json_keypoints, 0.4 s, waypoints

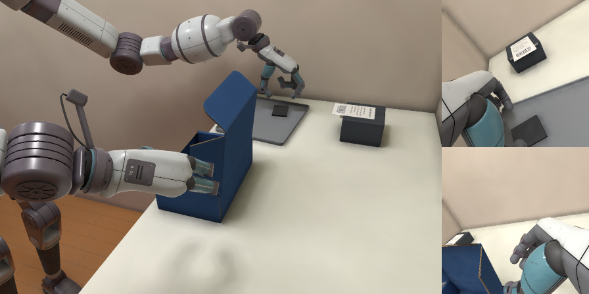R 847 37 986, -16 75 -64, 98 22 1, 34, tips 22 30 153, 30 85 155, 6 85 154. L 740 665 861, 1 0 -100, -95 -32 -1, 36, tips 22 -19 141, 23 -97 143, 9 -54 93. Base. Camera 1195 -364 1370, -48 70 -53, 84 54 -5
{"right": {"points": [866.5, -52.8, 1062.7, 820.6, 31.5, 985.9, 873.2, 43.2, 986.2], "thumb": [21.6, 30.5, 153.2], "index": [30.0, 84.9, 154.7], "middle": [5.9, 84.7, 154.3]}, "left": {"points": [739.3, 665.7, 981.3, 713.4, 656.4, 861.2, 766.9, 674.4, 861.5], "thumb": [22.4, -19.1, 141.3], "index": [22.9, -97.5, 142.9], "middle": [8.8, -54.4, 92.6]}, "base": [0.0, 0.0, 0.000]}

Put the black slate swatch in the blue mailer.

{"right": {"points": [866.6, -52.7, 1062.7, 820.7, 31.7, 985.9, 873.2, 43.3, 986.2], "thumb": [21.7, 30.4, 153.2], "index": [30.0, 85.3, 154.4]}, "left": {"points": [737.8, 664.5, 927.6, 712.2, 655.3, 807.4, 765.5, 673.2, 807.8], "thumb": [22.6, -19.5, 140.7], "index": [22.8, -96.8, 142.6], "middle": [8.8, -54.2, 92.3]}, "base": [0.0, 0.1, 0.000]}
